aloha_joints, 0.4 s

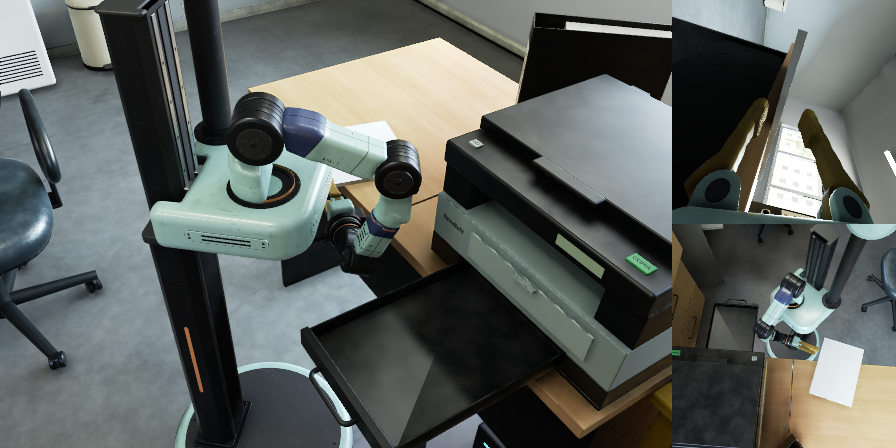R joints -9 100 104 -103 -78 -114, 119 225 13, -42 90 -10, -5 9 99, 40. Torso joints 690. Camera 314 -745 783, -14 75 -65, 98 18 0
[-0.150, 1.752, 1.810, -1.792, -1.363, -1.993, 0.40, 0.690]

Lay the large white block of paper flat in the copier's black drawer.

[-0.183, 1.790, 1.794, -1.710, -1.411, -2.012, 0.40, 0.690]
